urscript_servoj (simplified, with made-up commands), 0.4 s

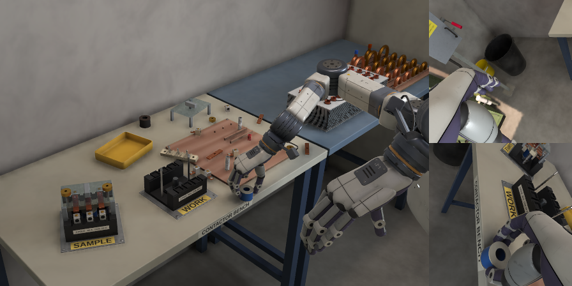R joints 91 72 -98 123 55 -59 56, 517 -281 20, 2 0 -100, 99 10 2, 36, tips 15 21 125, 24 72 125, 7 72 126, -10 40 66, -21 39 60. L joints 129 57 -84 88 91 -98 31, 527 337 390, 0 0 -100, -100 0 0, 96, tips 15 12 123, 21 -106 124, 4 -106 125, -13 -107 122, -28 -104 102. Torso joints 557. Base. Camera 836 896 904, -16 -84 -51, -99 17 3
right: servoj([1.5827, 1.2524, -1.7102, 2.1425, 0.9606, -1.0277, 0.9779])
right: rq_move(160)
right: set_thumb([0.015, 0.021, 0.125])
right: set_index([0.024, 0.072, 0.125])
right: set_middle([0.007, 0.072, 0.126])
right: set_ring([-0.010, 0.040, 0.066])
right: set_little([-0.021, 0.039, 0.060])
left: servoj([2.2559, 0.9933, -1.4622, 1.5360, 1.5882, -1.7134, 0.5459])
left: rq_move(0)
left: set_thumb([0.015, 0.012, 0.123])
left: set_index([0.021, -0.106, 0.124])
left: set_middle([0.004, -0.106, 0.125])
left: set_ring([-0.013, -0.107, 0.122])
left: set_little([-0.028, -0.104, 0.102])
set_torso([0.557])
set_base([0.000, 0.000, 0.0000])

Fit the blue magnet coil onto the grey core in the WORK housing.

right: servoj([1.6191, 1.2522, -1.6815, 2.1400, 1.0204, -1.0649, 0.9443])
right: rq_move(205)
right: set_thumb([0.016, 0.037, 0.121])
right: set_index([0.023, 0.064, 0.124])
right: set_middle([0.006, 0.065, 0.123])
right: set_ring([-0.010, 0.040, 0.061])
right: set_little([-0.020, 0.040, 0.055])
left: servoj([2.2563, 0.9944, -1.4619, 1.5368, 1.5884, -1.7136, 0.5458])
set_base([0.000, 0.000, 0.0003])
